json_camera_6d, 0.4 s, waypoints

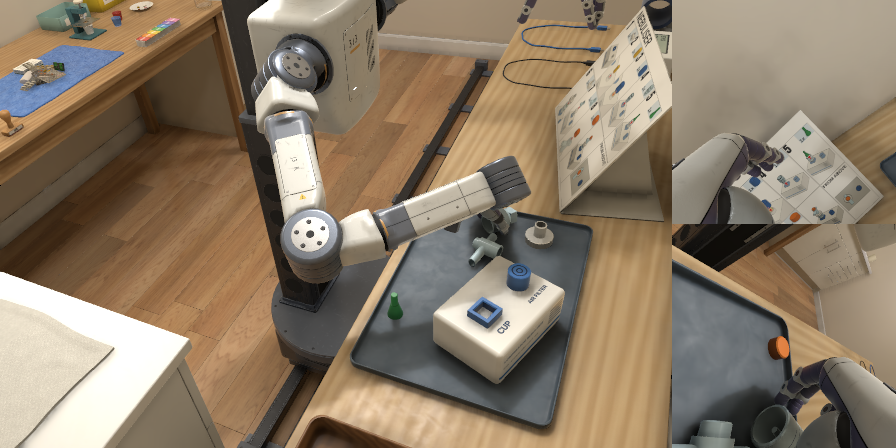R 310 -9 1143, 48 55 69, -39 -56 73, 50, tips 15 13 124, 24 78 125, 6 78 125, -10 40 67, -22 39 60. L 389 -359 1014, 10 76 65, -90 -20 38, 96, tips 15 12 123, 21 -106 124, 4 -106 125, -13 -107 122, -28 -104 102. Camera 796, -10 -76 -65
{"right": {"position": [0.310, -0.009, 1.143], "rotation": [-0.784, 0.618, 0.057, -0.393, -0.565, 0.726], "gripper": 0.050, "thumb": [0.015, 0.013, 0.124], "index": [0.024, 0.078, 0.125], "middle": [0.006, 0.078, 0.125], "ring": [-0.010, 0.040, 0.067], "little": [-0.022, 0.039, 0.060]}, "left": {"position": [0.389, -0.359, 1.014], "rotation": [-0.413, 0.624, -0.663, -0.905, -0.198, 0.377], "gripper": 0.096, "thumb": [0.015, 0.012, 0.123], "index": [0.021, -0.106, 0.124], "middle": [0.004, -0.106, 0.125], "ring": [-0.013, -0.107, 0.122], "little": [-0.028, -0.104, 0.102]}}

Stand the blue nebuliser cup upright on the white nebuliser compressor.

{"right": {"position": [0.311, -0.009, 1.143], "rotation": [-0.783, 0.620, 0.054, -0.397, -0.564, 0.724], "gripper": 0.036, "thumb": [0.015, 0.020, 0.124], "index": [0.024, 0.069, 0.125], "middle": [0.006, 0.070, 0.125], "ring": [-0.010, 0.040, 0.067], "little": [-0.021, 0.039, 0.060]}, "left": {"position": [0.389, -0.359, 1.014], "rotation": [-0.413, 0.623, -0.664, -0.905, -0.198, 0.377], "gripper": 0.096, "thumb": [0.015, 0.012, 0.123], "index": [0.021, -0.106, 0.124], "middle": [0.004, -0.106, 0.125], "ring": [-0.013, -0.107, 0.122], "little": [-0.028, -0.104, 0.102]}}
